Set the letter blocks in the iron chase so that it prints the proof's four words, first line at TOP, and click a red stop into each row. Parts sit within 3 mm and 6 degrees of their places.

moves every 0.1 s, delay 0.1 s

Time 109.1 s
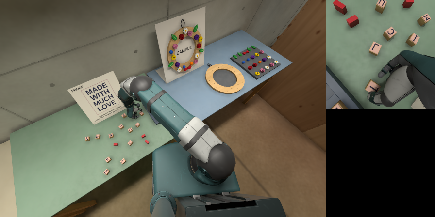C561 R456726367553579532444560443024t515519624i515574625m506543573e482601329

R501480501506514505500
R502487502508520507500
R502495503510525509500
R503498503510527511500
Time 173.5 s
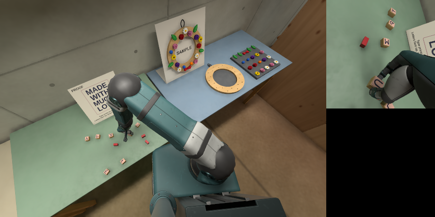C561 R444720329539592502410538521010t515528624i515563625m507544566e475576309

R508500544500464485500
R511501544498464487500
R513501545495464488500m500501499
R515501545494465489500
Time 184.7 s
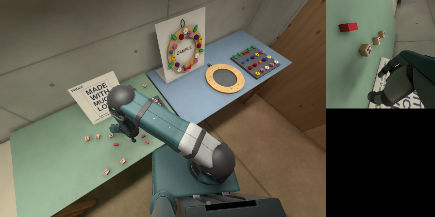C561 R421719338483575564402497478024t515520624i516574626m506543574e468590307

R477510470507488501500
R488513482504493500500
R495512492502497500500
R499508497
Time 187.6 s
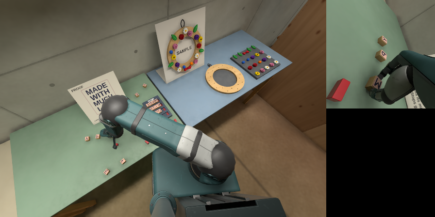C561 R409729326502599516402499521012t514527624i515564625m507543565e465594302

R501501502486521505500t503513497m500501499
R501500502489517505500
R501496502494510504500
R500492501
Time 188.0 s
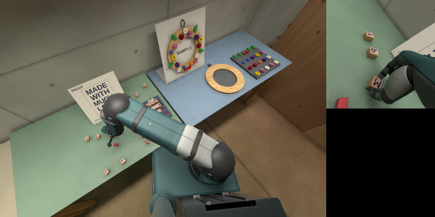C561 R409729326497600494414501551012t515527624i515564625m507544563e465594304

R500486500
R501481501500501500500
R504470506497505499500
R510463513492512498500
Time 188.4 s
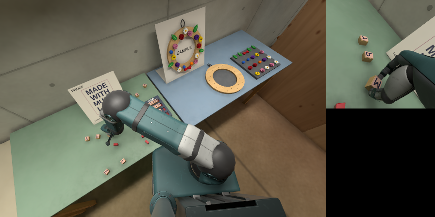C561 R409723326495600493416500554013t516527624i515564625m507544563e467589304

R521468526485524497500
R531480537480536496500t500514497m500501500
R537491542477543496500
R541498542477547496500
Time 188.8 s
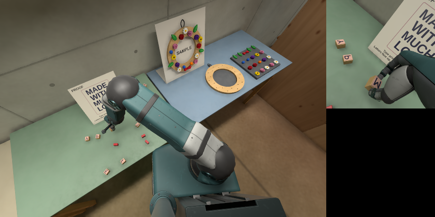C561 R417710336493596474439516577013t516527624i515564625m507545563e474577309

R544500540478548495500
R547501538480549495500
R549502536482549494500
R549502533483549493500
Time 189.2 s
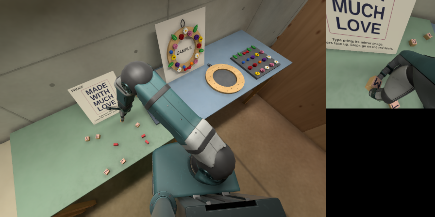C561 R434709351472585456504547588013t515527624i515564625m507545563e483575320

R549501529484549492500
R549501525485549491500
R549500521486549490500
R548500519488548489500
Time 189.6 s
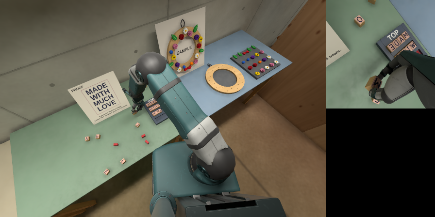C561 R454710364451580466563560549013t515527624i515564625m507545563e493575329

R547502516488548487500
R546504513489547485500
R545508510490546483500
R543512508491545482500
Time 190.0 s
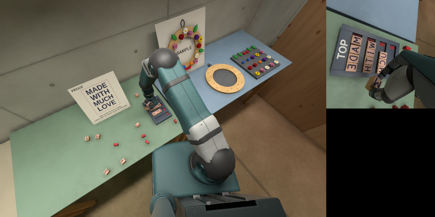C561 R475710373449586489586548483013t515527624i515564625m507545563e502578336

R541514507491543481500
R537513505492539481500
R527511503494529484500
R517507501496518489500
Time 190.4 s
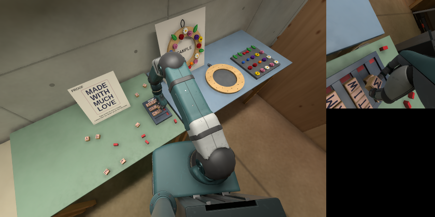C561 R493715376469595502569524432013t515527624i515564625m507545563e509588344

R507503500498508495500
R501501500500502498500
hold
hold
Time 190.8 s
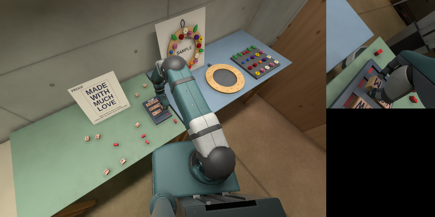C561 R500718377483598503554512417013t515527624i515564625m507545563e510593346

R498506498501501499500
R497511497502502499500
R498512498
R499509500
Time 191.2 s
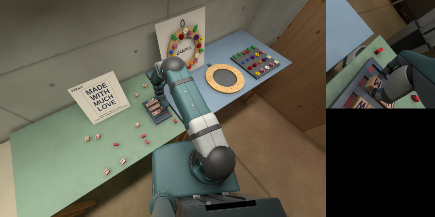C561 R499720376484599505552512416013t515527624i515564625m507545563e509594346

R499506500501500500500
R500504499
R501502498
R501502499499500500500
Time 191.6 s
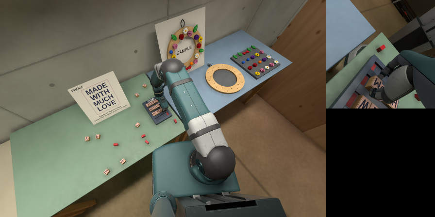C561 R499723376484599506552513416013t515527624i515564625m507545563e509596346

R500502501496500498500
R498502502493500497500t501514496i501488497
R497504502493500497500
R497505501494500497500
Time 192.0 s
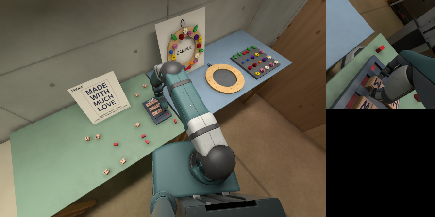C561 R499724376487599500552507415013t515527624i515564625m507545563e509601347

R497504500
R498503499499500499500
R499501499
hold
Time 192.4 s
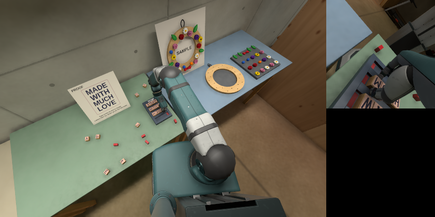C561 R498726376490599495553501415012t515528624i515566626m507545563e508607347

hold
Rt500506499i501493499
R500500499t499500500i500499500
Rt500498500i500502500
Rt500496500i500504500
Ri500504500
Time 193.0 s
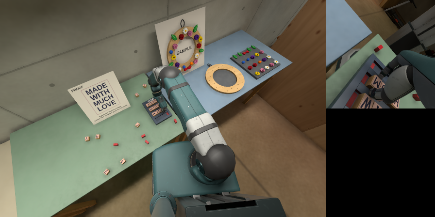C561 R497726376490599495553501415015t516526624i515566626m507545563e507606347

Rt500497500
Ri500503500
hold
R500497500t500497500
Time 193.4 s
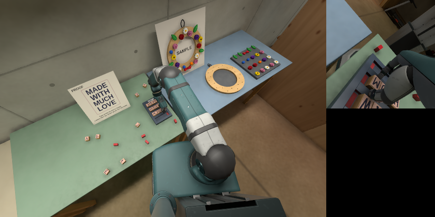C561 R497726376490599495553501415019t516524624i515570626m507545563e507606347

R500489500
R495484498501496502500t500496500i500501500m500499504
R485483495502490506500t500499500m500498507
R472487489503481511500m500498507
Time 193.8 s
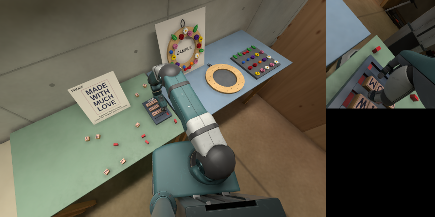C561 R497722375489599495554502416022t515521624i515572626m507545564e507602346

R459494482504471516500m500500506
R452499477505465518500m500500505
R450500474505462519500m500500502
R452500471505461518500m499500502
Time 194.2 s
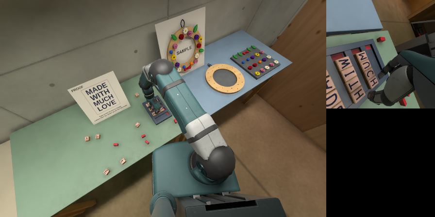C561 R479719368470595492580521444022t515521624i515573626m507543572e498591339

R453500468506460518500
R455500466506459517500
R456500464506459515500
R458501461506459514500
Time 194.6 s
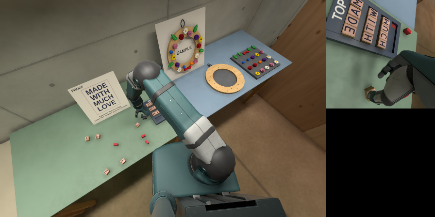C561 R457718353455586476589547501022t515521624i515573626m506543574e486583328

R459501458507458514500
R461500456507457513500
R463500453508457513500
R465500450509457512500
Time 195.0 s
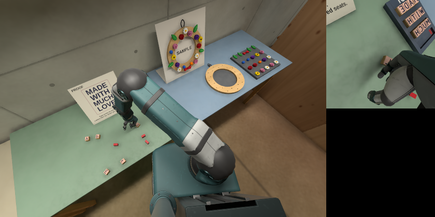C561 R441718336458581458564559549022t515521624i515573626m506543574e477580315

R467499447509457512500
R469499443510457512500
R472499440511457512500
R476499438512457512500
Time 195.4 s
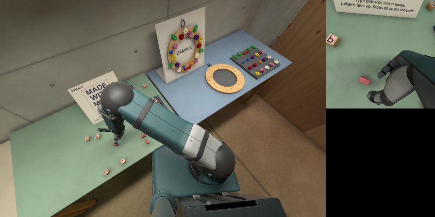C561 R425718310479582446500555584022t515521624i515573626m506543574e469578300

R479500435512457512500
R483501437512460511500
R488502441512464511500
R493506454509473509500
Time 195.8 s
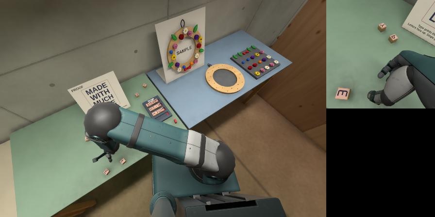C561 R417718284497589455441535573022t515521624i515573626m506543574e464578284

R496510472505485505500
R498510487502494502500
R499506495
hold
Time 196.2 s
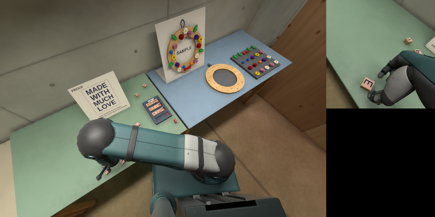C561 R415722272501593463420523556022t515521624i515573626m506543574e461582276

hold
hold
R498508496500500500500
R496516493500499500500t500504500i500493499
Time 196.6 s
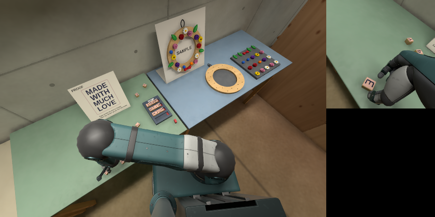C561 R415722271501593463420523556022t515521624i515573626m506543574e461583275

R495516493500498500500
R497512494t500504500i500494500
R498507497t500504500i500496500
R500503499i500496500
